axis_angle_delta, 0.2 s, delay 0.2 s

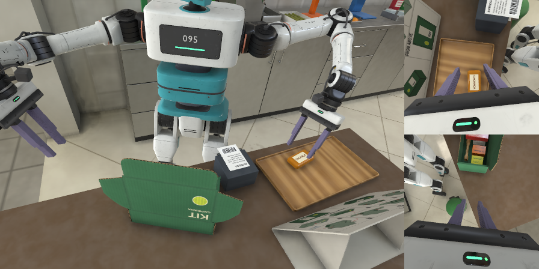R 518 -300 1026, -4 36 -93, 100 -2 -5, 37. L 267 432 910, 26 -23 -94, -68 -73 -1, 72. Base. Camera 924 121 1502, -74 -5 -67, -13 99 6

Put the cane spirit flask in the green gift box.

right position: 0.0 0.0 0.0; rotation: -1.00 0.02 -0.06 0.1
left position: -3.9 4.5 -2.2; rotation: 0.02 0.09 -1.00 6.4
base: 0.0 0.0 0.0
